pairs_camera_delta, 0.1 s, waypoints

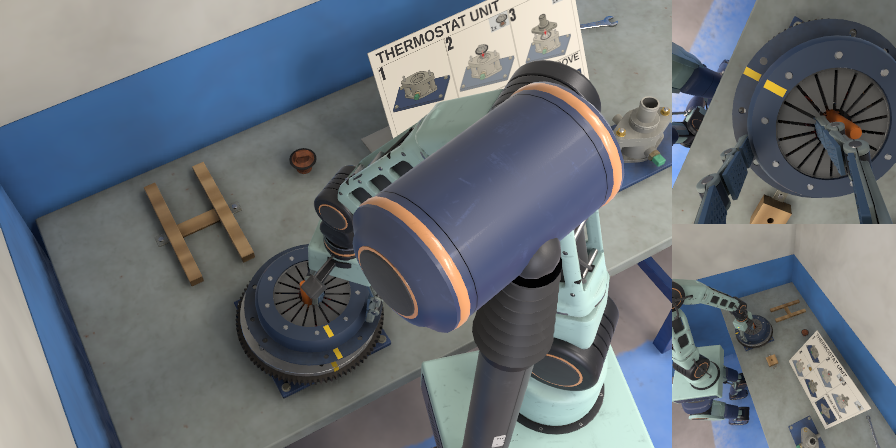R 13 123 1309, 0 55 83, -95 -27 18, 75. Base. Camera 1254, -6 -57 -82

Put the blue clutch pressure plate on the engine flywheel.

position x=+1 y=+3 z=+3 rotation rx=+0.0 ry=-1.5 rz=+1.1 grip=-10 | base forward=+0 left=+1 turn_left=+0.0
